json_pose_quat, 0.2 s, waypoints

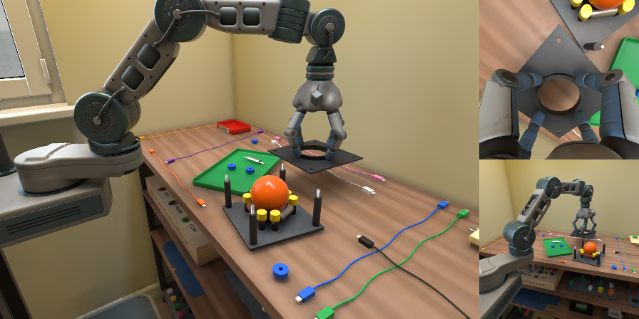R 597 -340 102, -1 0 -100, 8 100 0, 83, tips 0 -50 157, 51 0 157, 0 51 157, -51 0 157. Base. Camera 95 -787 345, 50 78 -38, 83 -55 -3
{"arm": {"position": [0.597, -0.340, 0.102], "rotation": [0.005, -0.040, -0.999, -0.001], "gripper": 0.083, "thumb": [0.000, -0.050, 0.157], "index": [0.051, 0.000, 0.157], "middle": [0.000, 0.051, 0.157], "ring": [-0.051, 0.000, 0.157]}, "base": [0.000, 0.000, 0.000]}

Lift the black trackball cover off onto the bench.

{"arm": {"position": [0.596, -0.341, 0.069], "rotation": [-0.001, -0.038, -0.999, -0.002], "gripper": 0.068, "thumb": [0.000, -0.043, 0.156], "index": [0.040, 0.000, 0.155], "middle": [0.000, 0.039, 0.155], "ring": [-0.039, 0.000, 0.156]}}
